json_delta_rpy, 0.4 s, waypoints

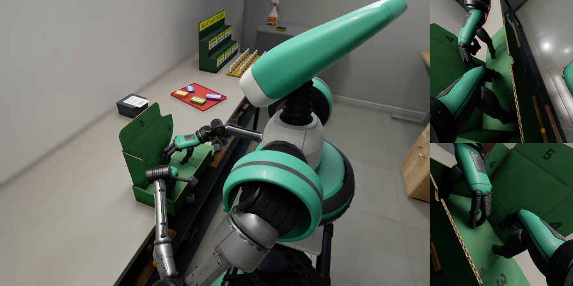R 444 -84 891, 35 25 -90, 70 56 44, 44, tips 15 17 125, 21 77 126, 4 74 125, -10 38 58, -21 38 54. L 399 36 865, 12 2 -99, -29 96 -2, 96, tips 15 10 122, 21 -106 124, 4 -107 125, -13 -107 122, -28 -104 102. Base. Camera 27 545 1594, 28 -72 -63, -92 -39 3

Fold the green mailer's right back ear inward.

{"right": {"position": {"x": -21.9, "y": -32.2, "z": -2.0}, "rotation": {"roll": -0.6, "pitch": 0.0, "yaw": 10.0}, "grip": 0.47, "thumb": {"thumb_x": 0.0, "thumb_y": 0.1, "thumb_z": 0.0}, "index": {"index_x": 0.2, "index_y": -0.4, "index_z": 0.0}, "middle": {"middle_x": 0.0, "middle_y": 2.2, "middle_z": 0.5}, "ring": {"ring_x": -0.3, "ring_y": -0.4, "ring_z": 0.8}, "little": {"little_x": 0.5, "little_y": 0.1, "little_z": -0.1}}, "left": {"position": {"x": -1.2, "y": 1.1, "z": -11.2}, "rotation": {"roll": 1.3, "pitch": 1.2, "yaw": 0.0}, "thumb": {"thumb_x": 1.5, "thumb_y": -1.9, "thumb_z": 1.2}, "index": {"index_x": 0.0, "index_y": 0.1, "index_z": 0.3}, "middle": {"middle_x": 2.0, "middle_y": 4.0, "middle_z": 1.0}, "little": {"little_x": -0.1, "little_y": 0.6, "little_z": 0.6}}, "base": {"forward": 0.0, "left": 0.1, "turn_left": 0.0}}
